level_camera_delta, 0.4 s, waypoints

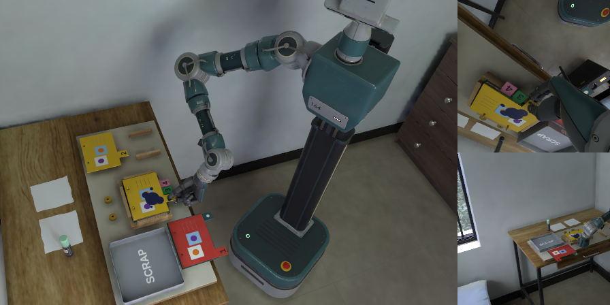R -65 1205 789, -88 33 -35, 31 94 12, 0, tips 15 42 124, 24 54 125, 7 54 125, -10 40 64, -21 40 58. Base. Camera 2010, 8 77 64, 99 -10 0

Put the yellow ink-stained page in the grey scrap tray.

R500493500491500521500t505539477i496482491m497479488r500500496l501500497 B500500500
